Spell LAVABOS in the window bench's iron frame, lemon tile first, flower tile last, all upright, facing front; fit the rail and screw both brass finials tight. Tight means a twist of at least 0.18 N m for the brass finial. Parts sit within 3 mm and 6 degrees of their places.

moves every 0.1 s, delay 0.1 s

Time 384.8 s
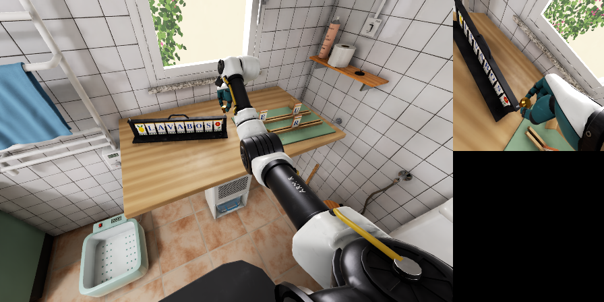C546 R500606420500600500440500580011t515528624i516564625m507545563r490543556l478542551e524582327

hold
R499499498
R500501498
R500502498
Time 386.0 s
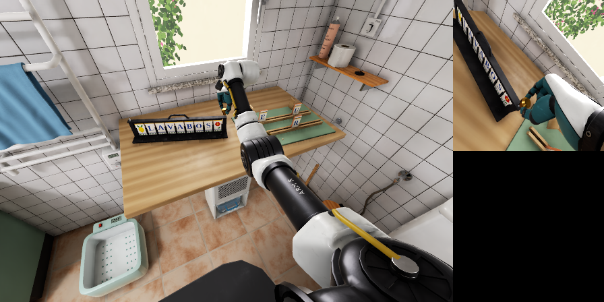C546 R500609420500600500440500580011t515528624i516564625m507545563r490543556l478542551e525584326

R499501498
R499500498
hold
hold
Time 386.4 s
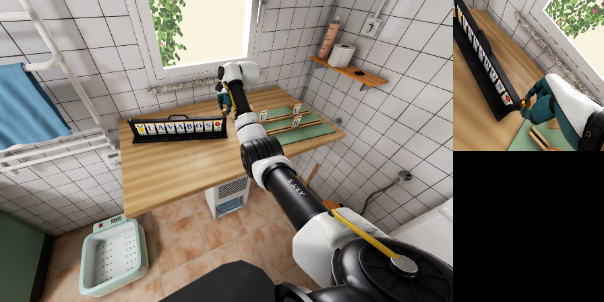C546 R500610420500600500440500580011t515528624i516564625m507545563r490543556l478542551e525584326

Rt501510498i501491498m500500501r500500501
Rt500499500i500500499m500500502l500500501
Rt500495500i501505500m500500503r500499502l500499502
Rt496496500i504504500r500499502
Rt490500500i509501501m500500502r500499502l501499502
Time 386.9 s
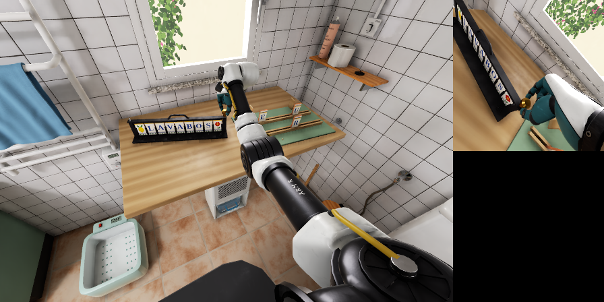C546 R499610420500600500440500580016t514525624i516566625m507545565r490542558l478541552e525584326

Rt486505500i513495500m500500502r500500502
Rt487508500i512493500r500500502l501500502
Rt494509500i506492499m500500502
Rt503510499i499491498r500500501
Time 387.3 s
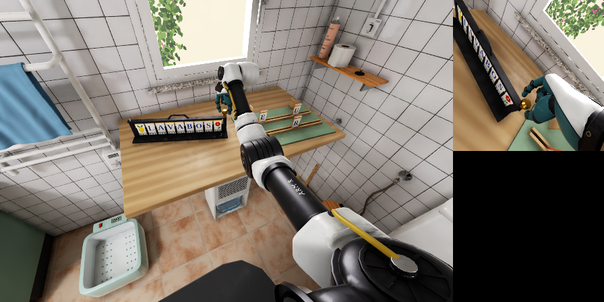C546 R500610420500600500440500580009t499529625i531562626m507545567r490541560l479541554e525584326

Rt509512499i494489497r500500501
Rt511507500i494491498
Rt510506500i495493498
Rt510506499i495493497l500500501
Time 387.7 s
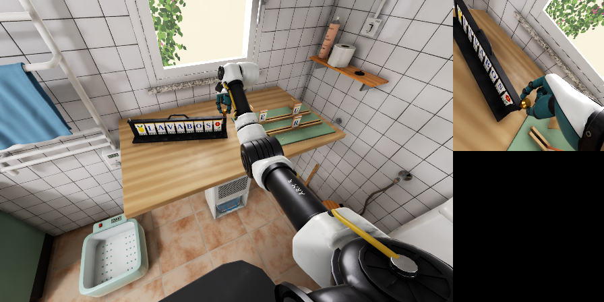C546 R500610420500600500440500580002t501534625i529557625m507545568r490541561l479541555e525584326

Rt510506498i494493497m500500501
Rt511507498i493493497
Rt512508498i493493497r500500501
Rt513509497i494492496
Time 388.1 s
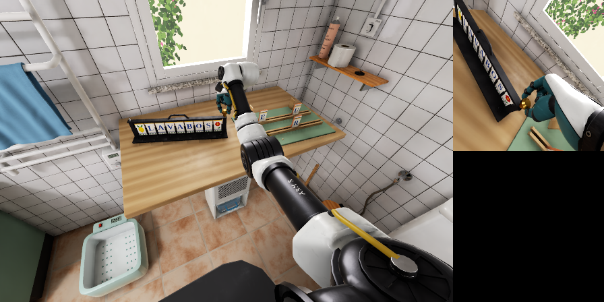C546 R500610420500600500440500580007t505530624i523560626m507545569r490541561l478541556e525584326

Rt512511497i495491497
Rt511512497
Rt506500500i497501500
Rt504498500i499503500
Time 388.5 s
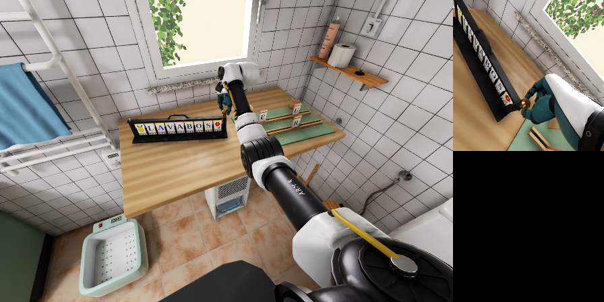C546 R500610420500600500440500580011t513528625i516563626m507545569r490541562l478541556e525584326

Rt503496500i499505500
Rt500497499i501504499
Rt492499499i507501499
Rt486504500i513497500
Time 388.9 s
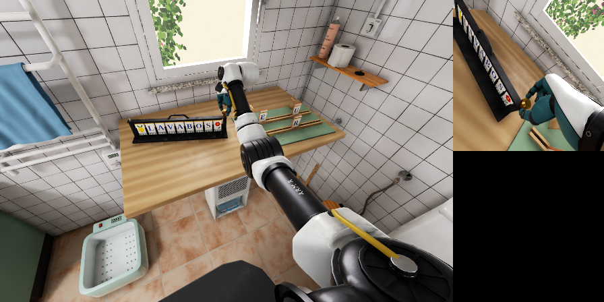C546 R500610420500600500440500580017t515524624i516568625m507545569r490541562l478541556e525584326

Rt484508500i514493500
Rt490509500i509492500
Rt499509499i501491499
Rt507511499i495489498
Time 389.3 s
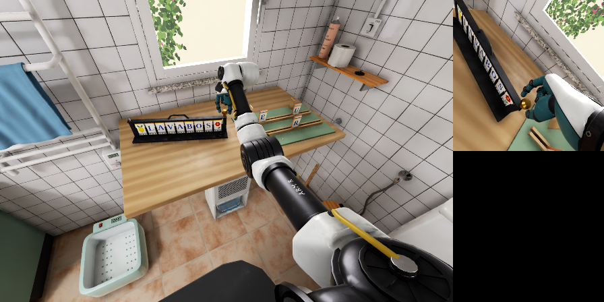C546 R500610420500600500440500580006t499531624i531560625m507545569r490541562l478541556e525584326

Rt509511499i493489497
Rt510506500i495493498
Ri495493498
Rt511506499i495493497
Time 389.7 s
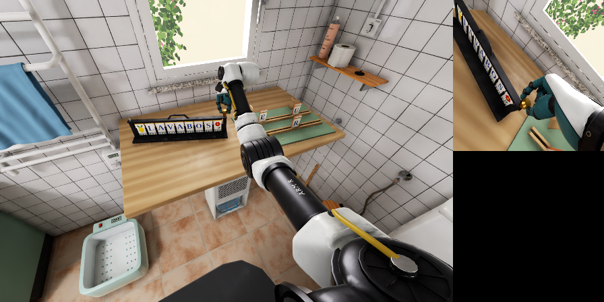C546 R500610420500600500440500580002t501534624i528558625m507545569r490541562l478541556e525584326

Rt511507498i494493496
Rt512508497i494493496
Rt512509497i493492496
Rt512510497i494491497
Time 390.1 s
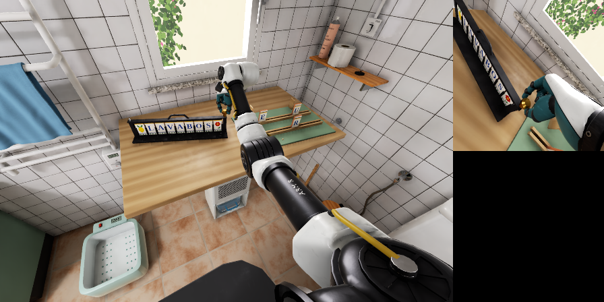C546 R500610420500600500440500580008t506530624i523561625m507545569r490541562l478541556e525584326

Rt511511497i495491497
Rt509512497
Rt504499500i498502500
Rt503496499i499505500
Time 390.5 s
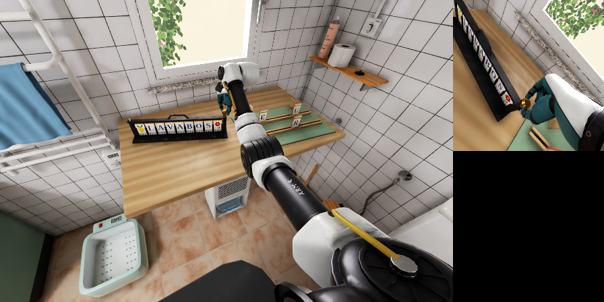C546 R500610420500600500440500580011t514527625i515563625m507545569r490541562l478541556e525584326

Rt501496499i499505500
Rt495498500i504503500
Rt488502500i511499500
Rt484506500i515494500
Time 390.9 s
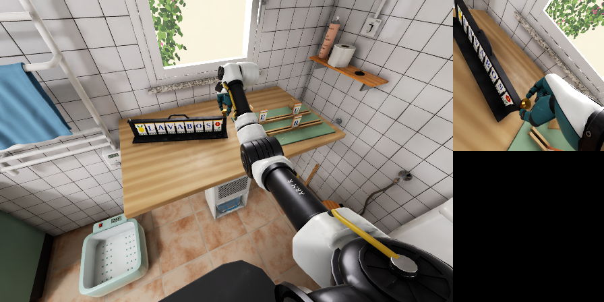C546 R500610420500600500440500580018t512524624i517568625m507545569r490541562l478541556e525584326

Rt487508500i513492500
Rt496509500i505492499
Rt505511499i497490498
Rt509512499i493488497
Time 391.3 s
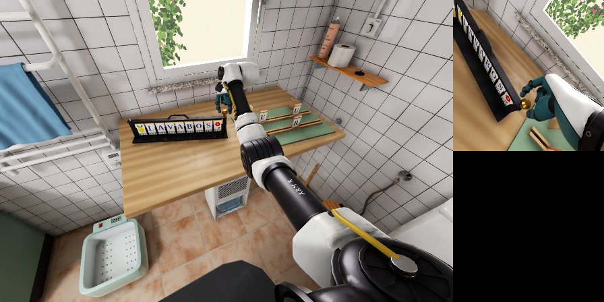C546 R500610420500600500440500580004t499533624i531559625m507545569r490541562l478541556e525584326

Rt510507500i494492498
Rt509505500
Rt510504499i495494497
Rt510504499i494494497
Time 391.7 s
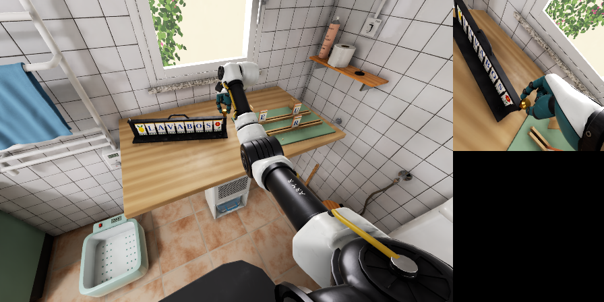C546 R500610420500600500440500580000t503536624i528557625m507545569r490541562l478541556e525584326

Rt511505498i494494497
Rt511506498i493493497
Rt512508497i494492497
Rt511509497i495491497
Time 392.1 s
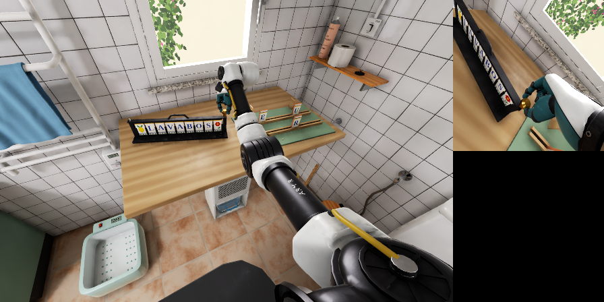C546 R500610420500600500440500580008t508530624i521562626m507545569r490541562l478541556e525584326

Rt509511497i497490497
Rt504499500i497501500
Rt503497500i499504500
Rt502496500i499505500
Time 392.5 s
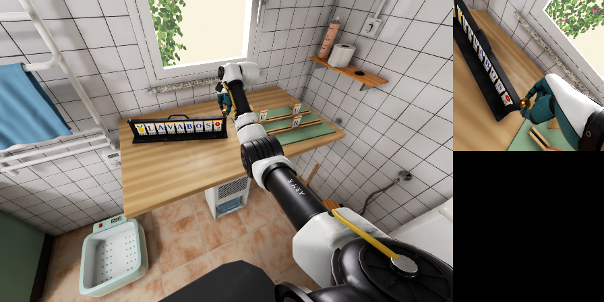C546 R500610420500600500440500580013t515527625i515564626m507545569r490541562l478541556e525584326

Rt498497500i502504500
Rt490500500i508501500
Rt485504500i514496500
Rt485508500i514492500
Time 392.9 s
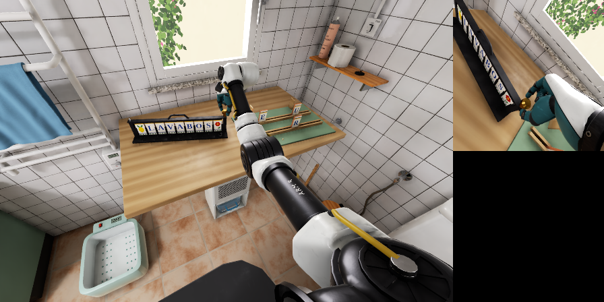C546 R500610420500600500440500580017t509524625i521568626m507545569r490541562l478541556e525584326

Rt492509499i508492499
Rt501510499i500491498
Rt508511499i494489497
Rt509510499i493489497
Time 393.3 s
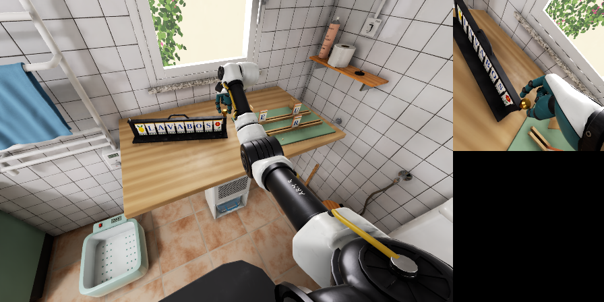C546 R500610420500600500440500580002t500534624i530557625m507545569r490541562l478541556e525584326

Rt510506500i495493498
Ri495493498
Rt511506499i495493497
Rt512507498i494493497
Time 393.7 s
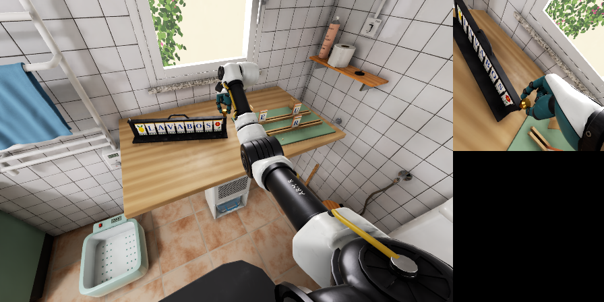C546 R500610420500600500440500580004t502533625i527558625m507545569r490541562l478541556e525584326

Rt512508497i493493496
Rt513509497i493493496
Rt512510497i494491497
Rt511512497
